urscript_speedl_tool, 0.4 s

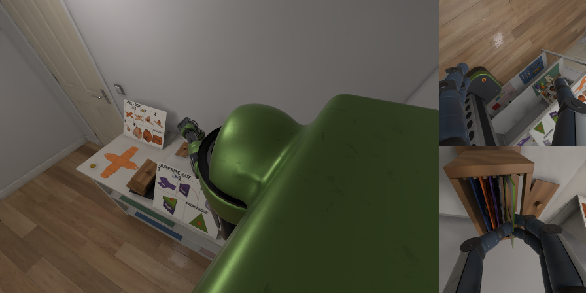R -154 796 803, -17 92 36, -98 -18 -3, 0, tips 0 -7 143, 12 6 145, -12 5 145. L -544 790 -490, -22 86 46, -43 -50 75, 126, tips 0 75 145, 12 -74 147, -12 -74 147. Base. Head -67 46. Camera 1815, 0 72 70, 100 0 0

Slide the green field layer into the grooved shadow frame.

speedl(in_tool([0.004, -0.002, 0.011, 0.00, 0.00, 0.00]), a=5) # right
rq_move(255) # right
set_thumb([0.000, -0.011, 0.009]) # right
set_index([0.000, 0.006, 0.005]) # right
set_middle([0.000, 0.007, 0.008]) # right
speedl(in_tool([0.000, 0.000, 0.000, 0.00, 0.00, 0.00]), a=5) # left
rq_move(0) # left
set_thumb([0.000, 0.000, 0.000]) # left
set_index([0.000, 0.000, 0.000]) # left
set_middle([0.000, 0.000, 0.000]) # left
set_base([0.000, 0.000, 0.000])
set_head([0.00, 0.00])
